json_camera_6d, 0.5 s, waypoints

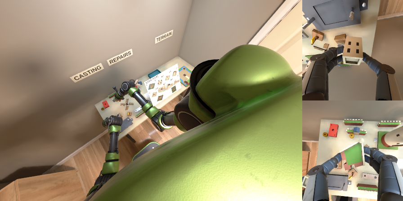R -292 -28 916, -35 14 93, 68 -64 35, 45, tips 0 -31 145, 12 31 147, -12 31 146. L -348 175 892, -18 4 98, -92 34 -18, 35, tips 0 26 145, 12 -26 146, -12 -26 146. Base. Camera 1809, 0 -49 -87
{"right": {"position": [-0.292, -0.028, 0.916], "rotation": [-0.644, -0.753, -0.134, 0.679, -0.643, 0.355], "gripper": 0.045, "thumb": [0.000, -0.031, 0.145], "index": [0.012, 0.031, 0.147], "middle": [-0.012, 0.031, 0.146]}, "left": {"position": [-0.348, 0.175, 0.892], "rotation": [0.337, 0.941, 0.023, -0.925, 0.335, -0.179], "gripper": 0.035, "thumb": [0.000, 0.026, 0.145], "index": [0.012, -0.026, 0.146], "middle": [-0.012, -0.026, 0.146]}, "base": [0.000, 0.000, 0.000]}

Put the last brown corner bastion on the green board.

{"right": {"position": [-0.292, -0.078, 0.830], "rotation": [-0.644, -0.752, -0.140, 0.678, -0.646, 0.351], "gripper": 0.030, "thumb": [0.000, -0.019, 0.142], "index": [0.012, 0.018, 0.144], "middle": [-0.012, 0.020, 0.144]}, "left": {"position": [-0.272, 0.172, 0.762], "rotation": [-0.308, 0.951, 0.019, -0.934, -0.306, 0.186], "gripper": 0.020, "thumb": [0.000, 0.013, 0.141], "index": [0.012, -0.015, 0.144], "middle": [-0.012, -0.015, 0.143]}, "base": [0.000, 0.000, 0.000]}
